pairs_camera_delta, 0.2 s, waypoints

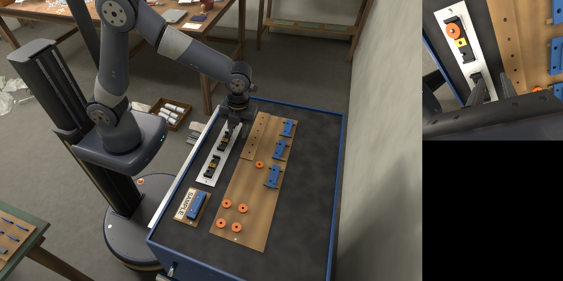R 91 -28 871, 7 66 75, 93 24 -29, 36. Base. Camera 678, -7 -67 -74

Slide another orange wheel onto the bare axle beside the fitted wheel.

position x=+0 y=+43 z=-38 rotation rx=-0.2 ry=+0.0 rz=+0.0
